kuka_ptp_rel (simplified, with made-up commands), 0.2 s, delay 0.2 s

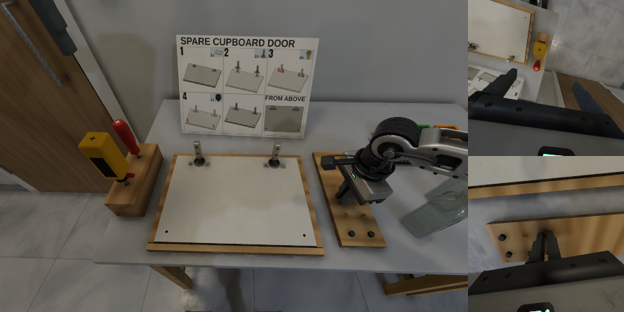R joints 62 67 -83 118 -109 78 -45, 358 -275 871, 0 0 -100, 99 12 0, 8. L joints 129 56 -99 96 -65 110 -137, 403 288 1215, 0 0 -100, 0 100 0, 110. Torso joints 452. Base. Head 0 50. Camera 117 0 1320, 64 0 -77, 0 -100 0

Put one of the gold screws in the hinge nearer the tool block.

R: PTP_REL {A1 0.84, A2 0.45, A3 0.67, A4 0.79, A5 1.02, A6 1.15, A7 0.02}
R: GRIP(0.2)
